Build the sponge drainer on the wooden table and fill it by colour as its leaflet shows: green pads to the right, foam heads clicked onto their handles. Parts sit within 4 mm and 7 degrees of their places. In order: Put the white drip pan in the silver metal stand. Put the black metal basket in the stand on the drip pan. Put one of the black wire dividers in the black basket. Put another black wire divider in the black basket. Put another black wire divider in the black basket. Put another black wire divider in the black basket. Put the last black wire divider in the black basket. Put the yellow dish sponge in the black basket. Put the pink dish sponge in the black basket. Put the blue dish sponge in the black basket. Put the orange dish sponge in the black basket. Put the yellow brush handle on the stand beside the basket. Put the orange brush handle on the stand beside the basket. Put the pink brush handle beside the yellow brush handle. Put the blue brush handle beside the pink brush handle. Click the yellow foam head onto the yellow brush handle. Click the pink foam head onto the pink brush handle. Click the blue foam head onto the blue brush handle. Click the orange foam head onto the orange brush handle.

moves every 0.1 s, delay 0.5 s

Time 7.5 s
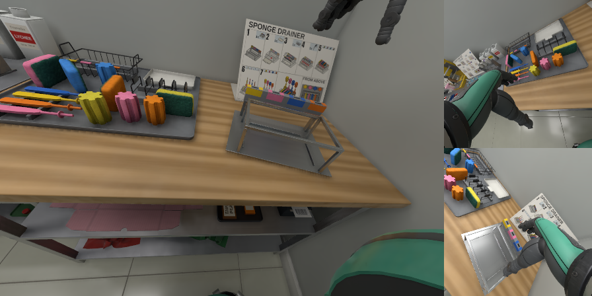C544 R557498333500600501457499590096t515488623i521606624m504606625r487607622l472604602e616499264 L442505285499600500542500409096t515512623i521394624m504394625r487393622l472396602e396494210 E473524

hold
E509501
E532502
E565505
E599507
E627510
E643511
E645511
E633510
E608508
E572505
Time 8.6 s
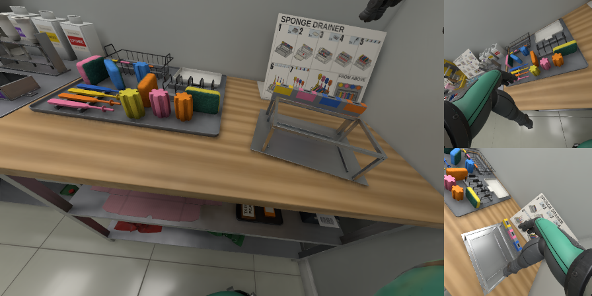C547 R581497317500600501480499598096t515488623i521606624m504606625r487607622l472604602e622498235 L458504298499600500519500402096t515512623i521394624m504394625r487393622l472396602e395493236 E488525

hold
hold
hold
hold
hold
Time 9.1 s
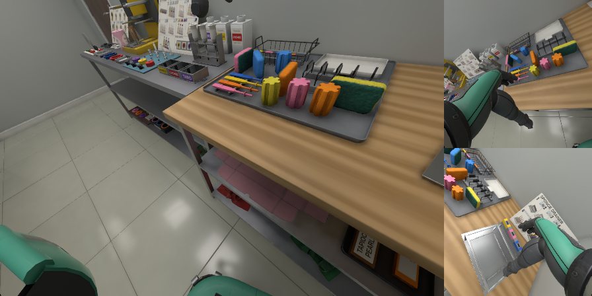C548 R619497253501600501542499591096t515488623i521606624m504606625r487607622l472604602e604498162 L509504310500600500458500409096t515512623i521394624m504394625r487393622l472396602e421493297 E527528

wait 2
R499496499 L499496499
R499489498e499491498 L499489498e506500505
R498481497501500499500e498482495 L498481497501500500500e508496507
R498475497e497473493 L498475497501500499500e508490505
R498472497e495468494 L498472497e508486502
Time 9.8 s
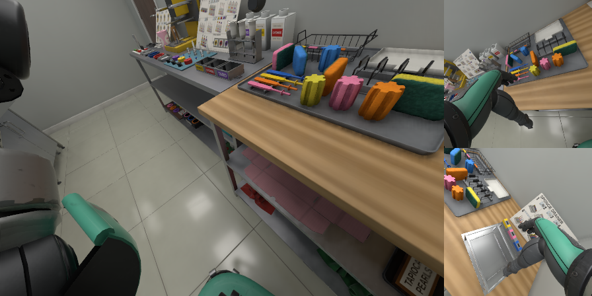C547 R621497243501600501550499587096t515488623i521606624m504606625r487607622l472604602e598499154 L516504310500600500450500413096t515512623i521394624m504394625r487393622l472396602e428494304 E532528

R499471499e495466496 L499471499e508484500
R500475500e495468495 L500475501e505482498
R501479500e496471494 L501479501e502482497
R500479500e496472494 L500480500e502482497
R500478500e496471495 L500479500e502483497
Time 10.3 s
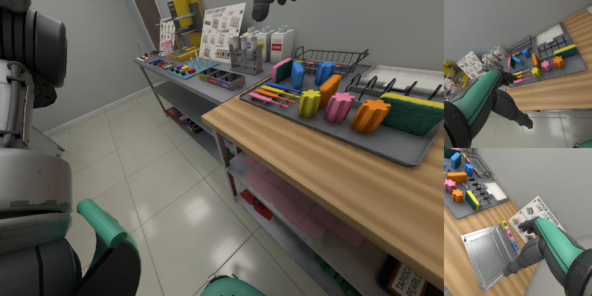C544 R623498245502600502551498586096t515488623i521606624m504606625r487607622l472604602e598499156 L518505313501600502449502414096t515512623i521394624m504394625r487393622l472396602e434501311 E532528

R500477500e496470496 L500478500e503482497
R500478501e496470496 L500477501e503482496
R501478501e496471497 L500478501e503483496
R501480501e497473497 L501480501e504485497
R501480502e497473498 L501481501500500501500e505486497
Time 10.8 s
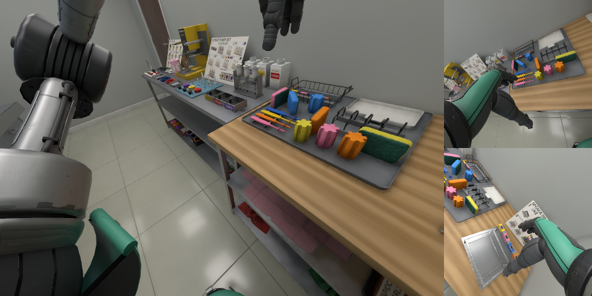C541 R627502251501600501551498586096t515488623i521606624m504606625r487607622l472604602e599500160 L523509320501600501448501415096t515512623i521394624m504394625r487393622l472396602e441508317 E532528

R501482502e498473498 L501482502e506487497
R501486502e499476497 L501487502e504490498
R501492502500500501500e500484498 L501493502e505498500
R500499501e501494500 Le506504501
Re501501501
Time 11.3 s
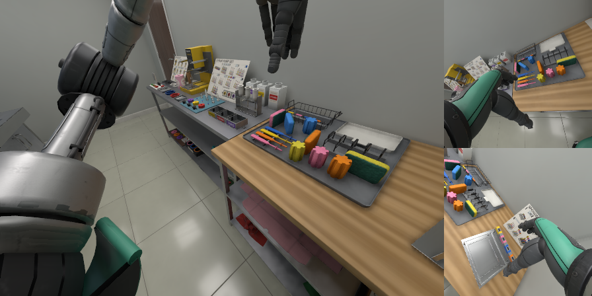C537 R631506256501600501552498585096t515488623i521606624m504606625r487607622l472604602e600500164 L528513326500600501447501415096t515512623i521394624m504394625r487393622l472396602e447515322 E532528

hold
hold
L499498499500500500500
hold
Lr500501500
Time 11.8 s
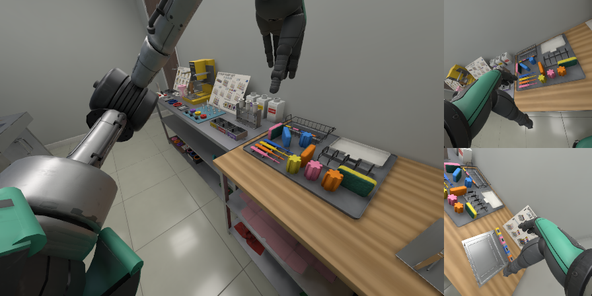C536 R633511260500600501552499585096t515488623i521606624m504606625r487607622l472604602e602501166 L530518330500600501447501415096t515512623i521394624m504394625r487393622l472396602e451522325 E532528

Li501500500m501500500r500518501l500505503
Li502500500r501548490l503533506
R500499500 Li502500500m502500500r502562461l507560489
Lr502543450l507557460
Lr501517459l502528455
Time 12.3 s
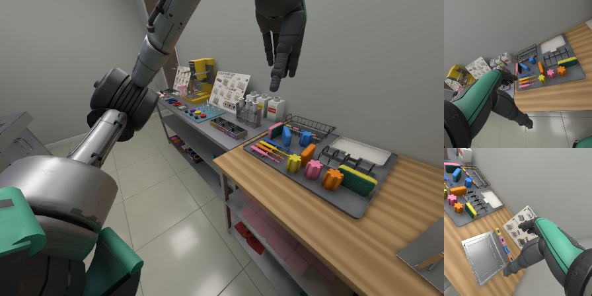C536 R633511260500600501552499585096t515488623i521606624m504606625r487607622l472604602e602501166 L530518330500600501447501415096t515512623i521394624m504394625r487393622l472396602e452522325 E532528

Lr501502484l500505470
Ll500498489
Lr500500496
B501504492
Lr500500498l501500499 B502511477
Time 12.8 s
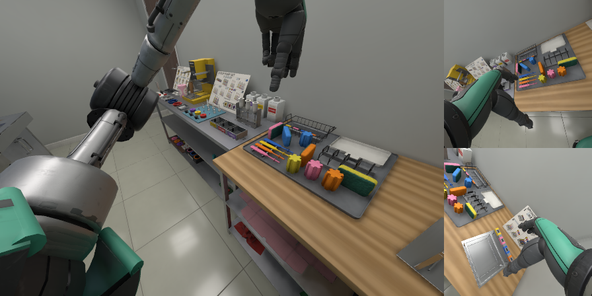C536 R633511260500600501552499585096t515488623i521606624m504606625r487607622l472604602e602501166 L530518330500600501447501415096t515512623i523394624m506394625r490460574l478463571e451522325 E532528

Lr500500499 B504519458
B506525444
L498500501 B507530434
B508532430
B508531431
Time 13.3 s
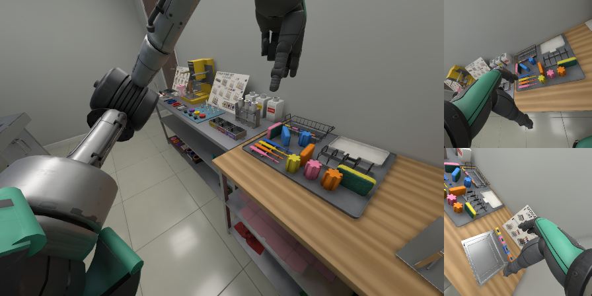C536 R633511260500600501552499585096t515488623i521606624m504606625r487607622l472604602e601501166 L530518330500600501447501415096t515512623i523394624m506394625r490460566l478461560e451522326 E532528

B507528437
B505523449
B503516465
hold
hold
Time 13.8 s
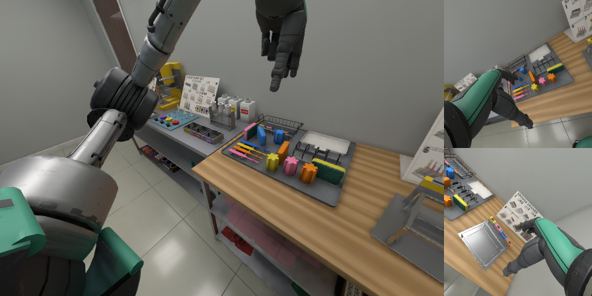C536 R633511260501600501552499585096t515488623i521606624m504606625r487607622l472604602e602501166 L530518330500600501447501415096t515512623i523394624m506394625r490460566l479461559e452522325 E532528

hold
hold
hold
hold
R494509497496498503500 L496504505500499500500t500495501i501509501m500506500e492497499
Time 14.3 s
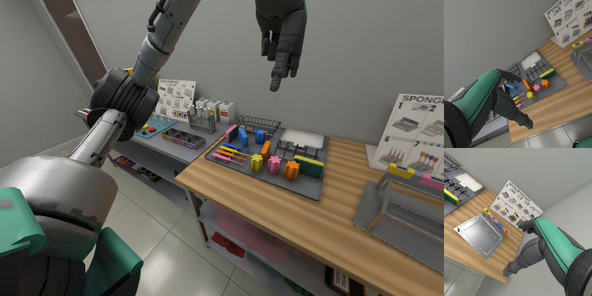C536 R633511260501600501552499585096t515488623i521606624m504606625r487607622l472604602e602501166 L530518330500600501447501415096t515512623i523394624m506394625r490460566l479461559e452522325 E532528

R489521494491496507500 L494508509500498500500t500489501i501514501m500511500e484497499
R482535491485494512500 L490511514500496500500t500489501i500514500m500512500e478496499
R477545489480493516500 L488515518500495500500t500487500i500511500m500512500e477501499
R474550486478491519500e503499507 L485516523500495500500t500488500i500512500m500512500e473498496
R472555483477491521500e509506511 L483521525500494500500t500488500i500513500m500512500e472502496
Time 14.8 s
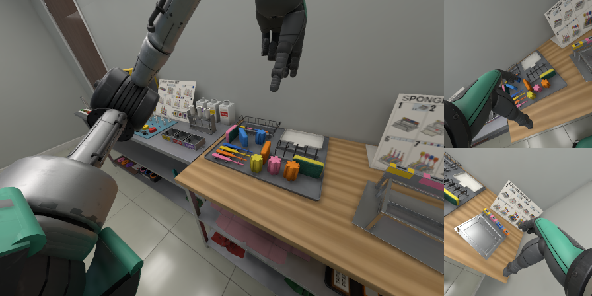C536 R633512260499600499551501586096t515488623i521606624m504606625r487607622l472604602e602501166 L530519331500600501448501415096t515511623i523397625m506395625r490460566l479461559e451522325 E532528

R473556480478491524500 L481522527500493500500t500487500i500512500m500512500
R474556478479492526500 L481523528500493499500t500489500i500512500m500512500
R477557476481494529500 L481524529500493500500t500490500i500510500m500512500
R478559475484496530500 L480524529500493500500t500491500i500505500m500511500
R480560474488499531500 L480523529500493500500t500492500i500503500m500505500
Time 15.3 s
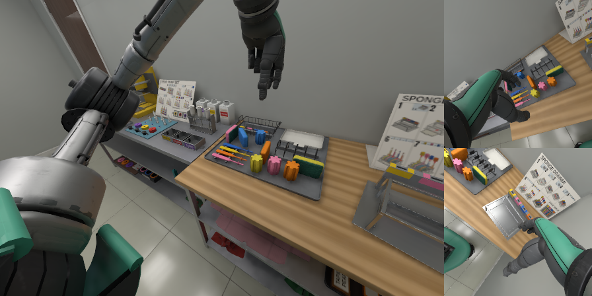C536 R620534252475590466534542584096t515488623i521606624m504606625r487607622l472604602e605503169 L524526340499600501455500411059t515491624i524420625m506415625r490460566l479461559e438521323 E532528

R482560473491502531500 L480523528500493500500t500497500m500503500
R483561473495505530500 L481524528501493500500t500501500i500501500
R483561474498508528500 L481524528500493500500t500494499i499504499m500505499r500499499l500500499
R481561475500511526500 L480524529500493500500t500498500i500501500m500501500r500499500l500500501
R479561476502513524500e487569471 L480523529500492500500t500495499i500502499m500502499l500501500
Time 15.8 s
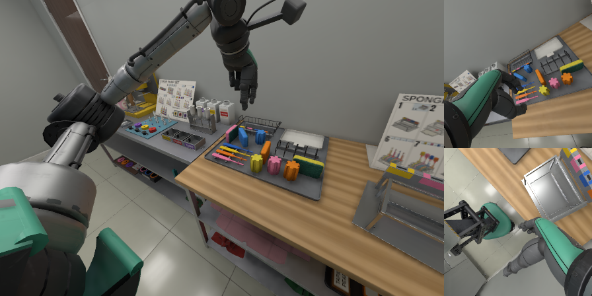C536 R607562239443554438496573568096t515488623i521606624m504606625r487607622l472604602e612515172 L514538355500600500466500406028t515476624i524432625m506432625r490460566l479461559e429528322 E532528

R476560476504516522500e476573468 L480524528501493500500t500501500i500498500m500498500r500500501l500500501
R474559476504519520500e467563467 L480523528501493500500
R471557477504522518500e461550467 L480523529501493500500i500498501
R468557478504525515500e457541469 L480524529500493500500
R467556478504528513500e451534468 L480525529500493500500
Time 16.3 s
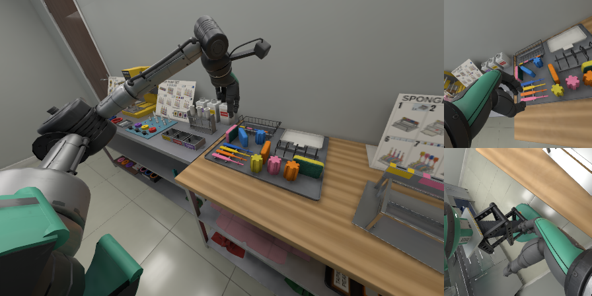C536 R597592227417517447470567568096t515488623i521606624m504606625r487607622l472604602e612543163 L504550369500600500478500402021t515472624i524435625m506435625r490459566l479461560e422533320 E532528

R466555478503531510500e446528470 L480523529500493500500
R465555477501534508500e439523471 L480523529501492500500
R464554478499537505500e433518474 L480523528501492500500
R464554478496539502500e429514479 L480524528500493500500
R465553479493539500500e427510485 L481523529500493500500
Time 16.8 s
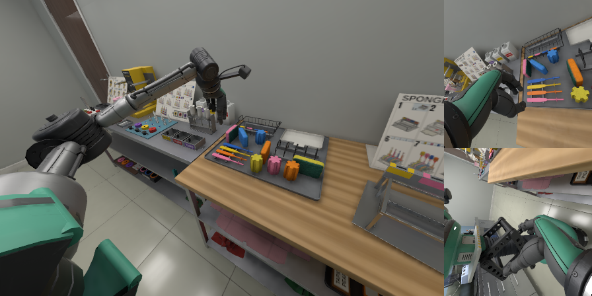C536 R582620217402491485482553583096t515488623i521606624m504606625r487607622l472604602e592568146 L494563384500600500490500401024t515473624i524433626m506434625r490460566l478461560e419537319 E532528

R466553479489538498500e427506492 L482523528501493500500
R467553480486537497500e428504499 L483522526501494500500
R468550481484534497500e430502507 L486517522501495500500
R470546483483529498500e437502513 L488515517500496500500
R476535488486522498500e452501514 L491510514501496500500
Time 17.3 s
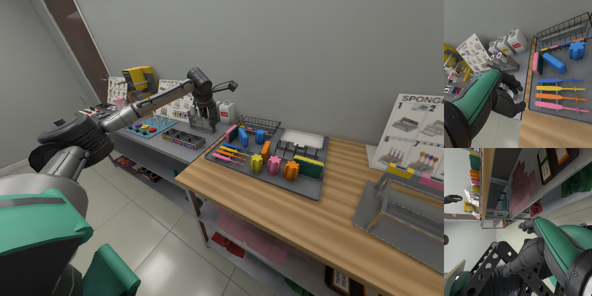C536 R565648208413484547532555577096t515488623i521606624m504606625r487607622l472604602e558578135 L484575399500600499503499400024t515473624i524433626m506434625r490460566l478461560e420540320 E532528

R483526492489516499500 L492510511
R492514496 L496505507501498500500
R498504499498503500500
hold
hold
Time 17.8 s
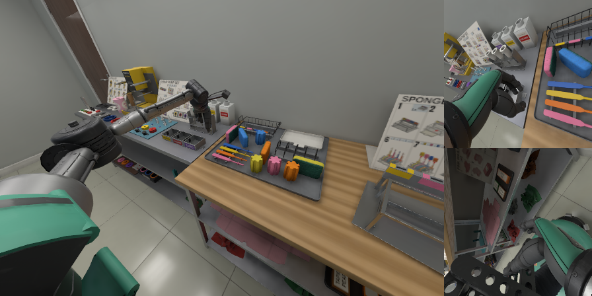C536 R551673201451504587566567534096t515488623i521606624m504606625r487607622l472604602e526580138 L478584410500600500511500401024t515473624i524433626m506434625r490460566l478461560e423542321 E532528

hold
R500500500
hold
L501499500
hold
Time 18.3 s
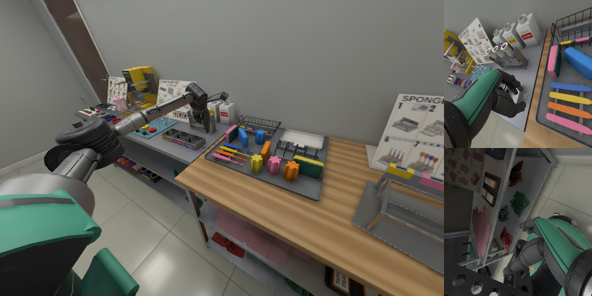C536 R550676200458509590568569525096t515488623i521606624m504606625r487607622l472604602e522579140 L477585411500600500513500401024t515473624i524433626m506434625r490460566l478461560e424543321 E532528

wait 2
B500501496
B502503488
B503507476
B505511464
B507515451
B509518440
B510520431
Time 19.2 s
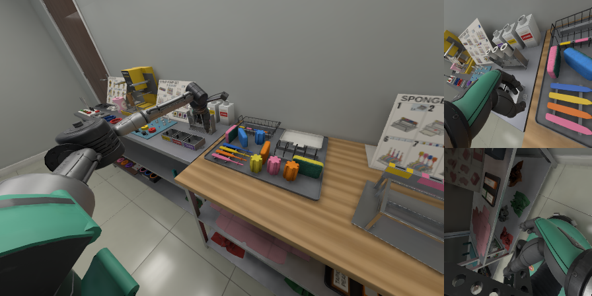C536 R549676200458509590568569525096t515488623i521606624m504606625r487607622l472604602e522580140 L477585412500600501513501401024t515473624i524433626m506434625r490460566l478461560e424543322 E532528

B511522425
B512523420
B512524418
B512524418
B512523420
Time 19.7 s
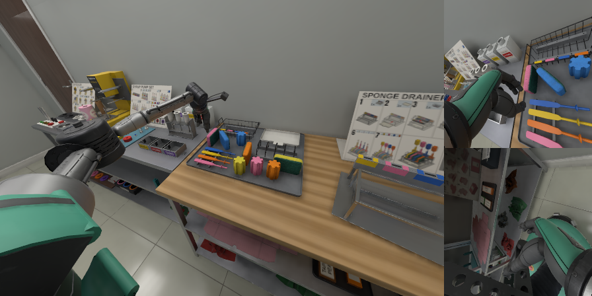C536 R550676200458509590568569525096t515488623i521606624m504606625r487607622l472604602e522580140 L477585411500600500513500401024t515473624i524433626m506434625r490460566l478461560e424543321 E532528

B511522424
B510520431
B509518440
B508514450
B505511462
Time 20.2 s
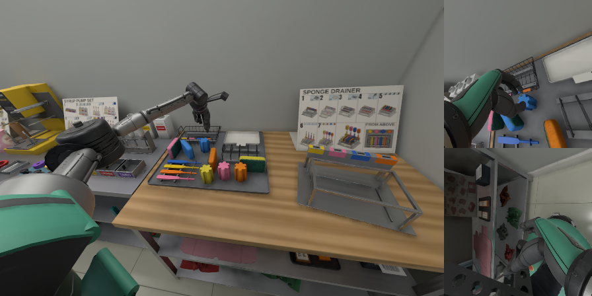C536 R550676200458509590568569525096t515488623i521606624m504606625r487607622l472604602e522580140 L477585411500600500513500401024t515473624i524433626m506434625r490460566l478461560e424543321 E532528

B503507475
L500499498500500500500 B501504488
hold
hold
hold
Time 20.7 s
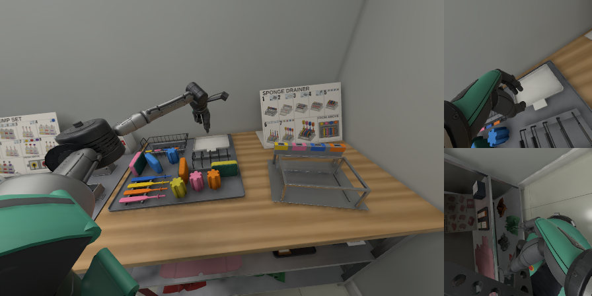C536 R550676200458509590568569525096t515488623i521606624m504606625r487607622l472604602e522580140 L477585411500600500513500401024t515473624i524433626m506434625r490460566l478461560e424543321 E532528

hold
L503512501
L505525501500501500500
L506540501
L505546501
L503543501
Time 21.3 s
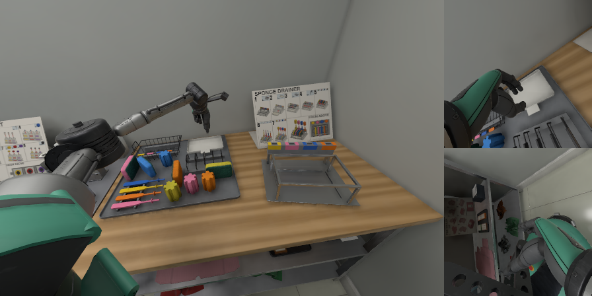C536 R549676200458509590568569525096t515488623i521606624m504606625r487607622l472604602e522580140 L477585411500600500513500401024t515473624i524433626m506434625r490460566l478461560e424543321 E532528

L501531500
L501516500
hold
L500500500
hold
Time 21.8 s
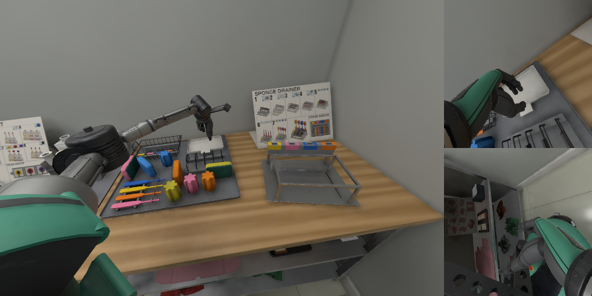C536 R549676200458509590568569525096t515488623i521606624m504606625r487607622l472604602e522580140 L479601412500600500512500401024t515473624i524433626m506434625r490460566l478461560e426549322 E532528

hold
L500512500500501500500
L501524499
L501525499
L501516500e502502500
L500507500
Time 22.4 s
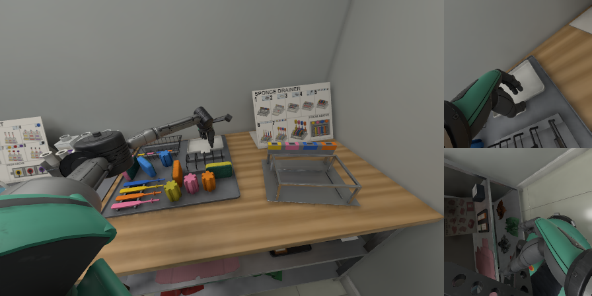C536 R549676200458509590568569525096t515488623i521606624m504606625r487607622l472604602e522580140 L479607412500600500512500401024t515473624i524433626m506434625r490460566l478461560e427550322 E532528

hold
L500501499
hold
hold
Lt500496501i500506500m500504501
